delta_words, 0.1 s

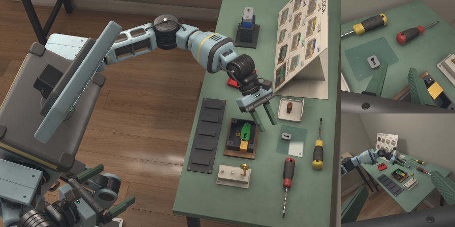R -235 1100 596, 70 29 65, 68 1 -74, 110. L 188 1434 974, 38 67 -64, -85 -1 -52, 37. Base. Camera 2355, -7 81 59, 100 9 0

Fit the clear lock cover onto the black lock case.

R right 0 L right 28 down 6 near 2 tipaway 1 ccw 17 tipleft 1
